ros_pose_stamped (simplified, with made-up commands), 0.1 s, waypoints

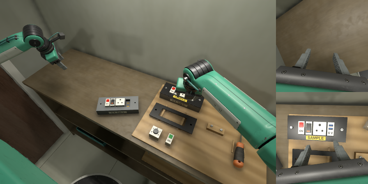R 660 -263 110, 31 7 -95, 21 -98 -1, 62. L 557 407 147, 33 10 -94, -55 -79 -28, 61. Base. Camera 195 -291 635, 56 34 -76, 48 -88 -4
right_pose: {position: {x: 0.6603, y: -0.2625, z: 0.1103}, orientation: {x: -0.981, y: -0.101, z: -0.161, w: 0.021}}
right_gripper: {position: 0.0618}
left_pose: {position: {x: 0.5573, y: 0.4072, z: 0.1468}, orientation: {x: -0.935, y: 0.308, z: -0.143, w: 0.102}}
left_gripper: {position: 0.0609}
base: {forward: 0.0000, left: 0.0000, turn_left: 0.000}

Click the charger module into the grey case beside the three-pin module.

right_pose: {position: {x: 0.7151, y: -0.3936, z: 0.0978}, orientation: {x: -0.905, y: -0.391, z: -0.153, w: 0.068}}
left_pose: {position: {x: 0.5573, y: 0.4073, z: 0.1465}, orientation: {x: -0.935, y: 0.307, z: -0.143, w: 0.102}}
base: {forward: -0.0003, left: 0.0002, turn_left: 0.000}
